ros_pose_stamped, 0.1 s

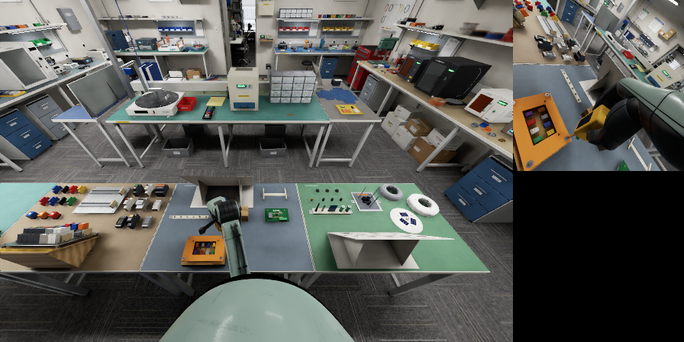R 521 180 255, 2 1 -100, 85 52 2, 36, tips 20 26 149, 31 81 150, 8 82 150, -13 52 67. Base. Head 0 45. Camera 112 0 983, 71 0 -71, 0 -100 0
pose: {position: {x: 0.5208, y: 0.1801, z: 0.2552}, orientation: {x: 0.488, y: 0.873, z: 0.008, w: 0.009}}
gripper: {position: 0.0361}
thumb: {thumb_x: 0.0200, thumb_y: 0.0262, thumb_z: 0.1488}
index: {index_x: 0.0305, index_y: 0.0813, index_z: 0.1503}
middle: {middle_x: 0.0083, middle_y: 0.0816, middle_z: 0.1498}
ring: {ring_x: -0.0134, ring_y: 0.0519, ring_z: 0.0671}
base: {forward: 0.0000, left: 0.0000, turn_left: 0.000}
head: {pan: 0.001, tilt: 0.785}

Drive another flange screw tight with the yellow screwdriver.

pose: {position: {x: 0.5198, y: 0.1801, z: 0.2541}, orientation: {x: 0.487, y: 0.873, z: 0.008, w: 0.009}}
gripper: {position: 0.0210}
thumb: {thumb_x: 0.0211, thumb_y: 0.0536, thumb_z: 0.1417}
index: {index_x: 0.0288, index_y: 0.0669, index_z: 0.1462}
middle: {middle_x: 0.0073, middle_y: 0.0696, middle_z: 0.1453}
ring: {ring_x: -0.0134, ring_y: 0.0520, ring_z: 0.0670}
base: {forward: -0.0002, left: 0.0000, turn_left: 0.000}
head: {pan: 0.001, tilt: 0.787}
